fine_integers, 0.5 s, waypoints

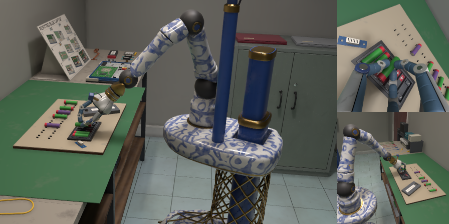R 416 421 62, 57 42 -71, 69 -71 13, 14, tips 0 -16 146, 10 5 144, -15 9 146. Base. Camera -513 1597 712, 40 -84 -37, -89 -45 5
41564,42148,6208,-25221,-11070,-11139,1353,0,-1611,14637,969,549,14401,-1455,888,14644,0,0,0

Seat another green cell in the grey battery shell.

41483,42132,5143,-25186,-10750,-11712,0,0,-1192,14445,979,530,14365,-1163,392,14469,-3,9,0
